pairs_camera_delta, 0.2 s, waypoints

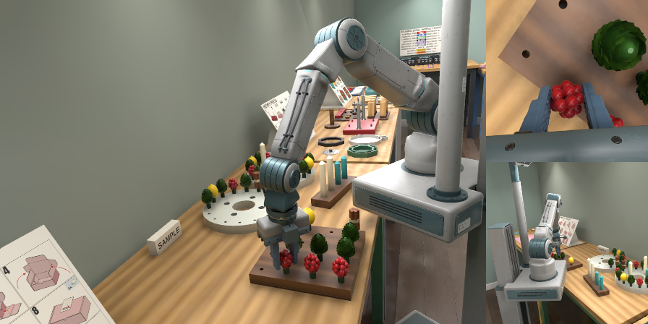R 100 232 859, 10 92 39, 93 -23 30, 34. Base. Camera 559, -12 -94 -31

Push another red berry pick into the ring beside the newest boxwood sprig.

position x=-3 y=-18 z=-6 grip=-10 | base forward=+0 left=+0 turn_left=+0.0
